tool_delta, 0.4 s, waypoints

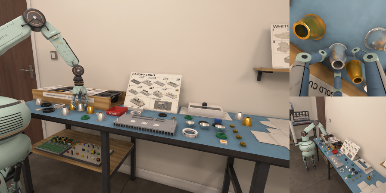R -444 317 1024, 0 100 0, -100 0 6, 38, tips 0 -27 146, 24 14 146, -23 13 146. Base. Camera 1150, 1 22 98, 100 -3 0

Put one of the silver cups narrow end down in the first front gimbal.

R501500430519506508485t500506498i492495497m508496497 B500500500
